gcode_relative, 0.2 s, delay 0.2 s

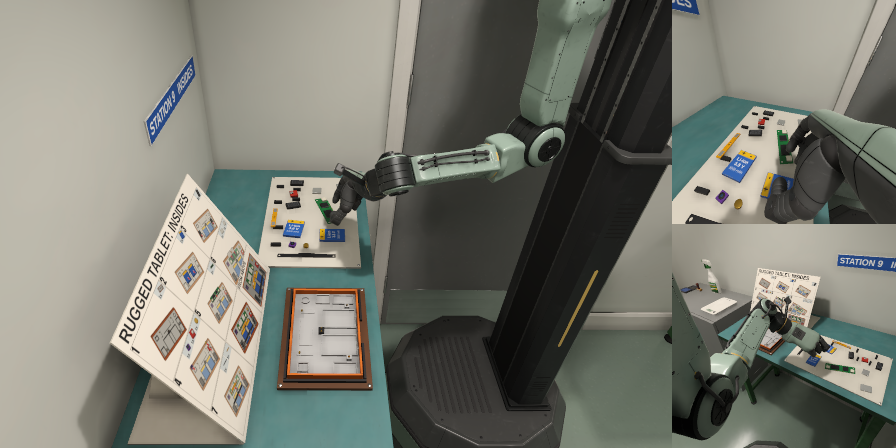R 490 -29 83, 49 -6 -87, -10 -99 1, 29, tips 22 23 129, 22 89 130, 8 53 90, -13 48 80. Camera 526 906 761, -4 -79 -61, -100 3 3

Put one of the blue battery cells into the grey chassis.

G91 G1 X-4.2 Y2.9 Z-16.1 A0.1 B1.2 C0.2 S29.1
